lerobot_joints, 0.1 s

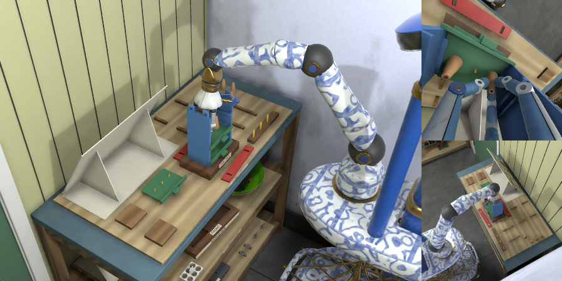R joints -11 30 0 79 14 69 -84, 568 153 174, 0 22 -97, 0 97 22, 11, tips 0 -14 146, 12 7 147, -11 6 147. Torso joints 499. Base. Camera -161 1246 1290, 40 -63 -67, -84 -54 0
{"j1.pos": -10.6, "j2.pos": 30.1, "j3.pos": 0.3, "j4.pos": 79.4, "j5.pos": 13.6, "j6.pos": 68.7, "j7.pos": -83.8, "grip.pos": 8, "thumb_x.pos": 0.0, "thumb_y.pos": -13.7, "thumb_z.pos": 146.3, "index_x.pos": 12.1, "index_y.pos": 6.7, "index_z.pos": 146.6, "middle_x.pos": -11.3, "middle_y.pos": 6.2, "middle_z.pos": 147.0, "t1.pos": 499.0, "forward.pos": 0.0, "left.pos": 0.0, "turn_left.pos": 0.0}

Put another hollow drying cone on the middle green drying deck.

{"j1.pos": -10.6, "j2.pos": 30.1, "j3.pos": 0.3, "j4.pos": 79.4, "j5.pos": 13.5, "j6.pos": 68.7, "j7.pos": -83.8, "grip.pos": 0, "thumb_x.pos": 0.0, "thumb_y.pos": -9.4, "thumb_z.pos": 144.4, "index_x.pos": 7.5, "index_y.pos": 3.8, "index_z.pos": 144.5, "middle_x.pos": -5.8, "middle_y.pos": 2.7, "middle_z.pos": 144.0, "t1.pos": 499.0, "forward.pos": 0.0, "left.pos": 0.0, "turn_left.pos": 0.0}
